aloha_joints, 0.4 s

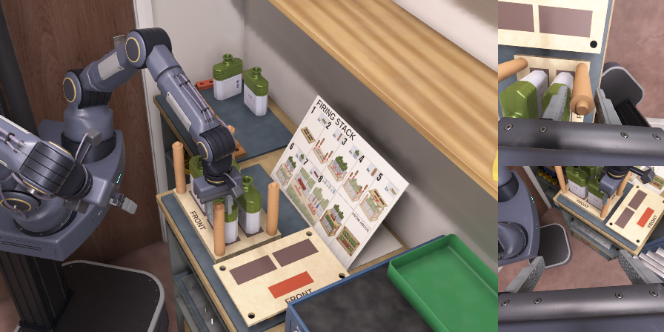R joints -9 -3 -33 81 13 100 -102, 349 -340 439, 10 54 -84, 98 -18 0, 110. L joints -36 59 -1 62 -17 70 -8, 518 -99 190, 1 0 -100, -78 -63 -1, 40. Torso joints 567. Base. Camera 789 -1114 1300, -14 73 -67, 98 20 1
[-0.620, 1.037, -0.011, 1.091, -0.297, 1.228, -0.145, 0.37, -0.161, -0.046, -0.580, 1.415, 0.220, 1.751, -1.784, 1.00, 0.567, 0.000, 0.000, 0.000]

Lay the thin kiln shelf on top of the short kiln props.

[-0.646, 0.943, 0.011, 1.056, -0.296, 1.362, -0.202, 0.37, -0.161, -0.047, -0.579, 1.416, 0.220, 1.751, -1.784, 1.00, 0.567, 0.000, 0.000, 0.000]
